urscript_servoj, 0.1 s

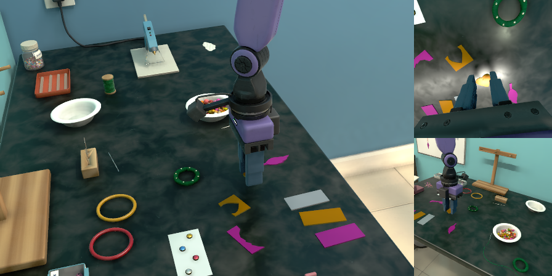R joints 3 -10 59 110 2 11 141, 472 38 35, 0 1 -100, 71 -71 0, 28. Camera 144 653 563, 47 -70 -55, -85 -52 -6
servoj([0.0530, -0.1832, 1.0225, 1.9252, 0.0293, 0.1888, 2.4595])
rq_move(179)

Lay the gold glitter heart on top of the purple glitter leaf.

servoj([0.0524, -0.1811, 0.9942, 1.9412, 0.0272, 0.2033, 2.4605])
rq_move(185)
